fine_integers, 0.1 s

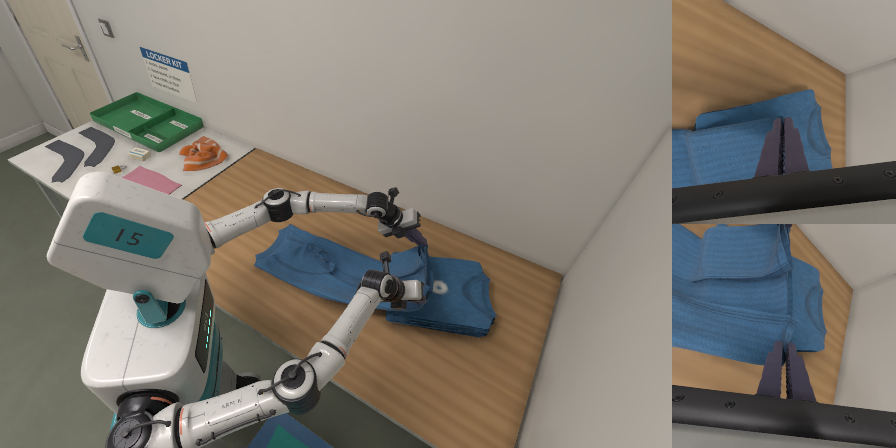R 719 97 178, 62 26 -74, 77 -39 50, 7. L 791 318 178, 67 2 -74, 71 -32 63, 3. Base. Camera 377 -515 1129, 10 70 -70, 99 -13 2
71862,9687,17822,22602,16397,10446,692,79093,31805,17821,21112,15327,8305,343,0,0,0

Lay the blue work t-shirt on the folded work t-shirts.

71893,9675,17809,22596,16393,10447,791,79128,31802,17798,21097,15329,8309,110,722,0,0
